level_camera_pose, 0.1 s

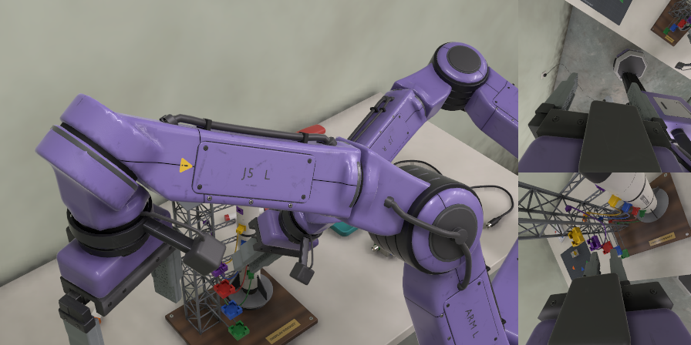R -29 898 824, -60 79 14, 78 54 33, 22. L -127 569 445, 0 100 0, 57 0 82, 94. Camera 1132, -1 65 76, 100 1 0
R493725456440579514578554533022 L468642361500600500557500582094

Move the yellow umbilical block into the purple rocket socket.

R495726458430568519571566525022
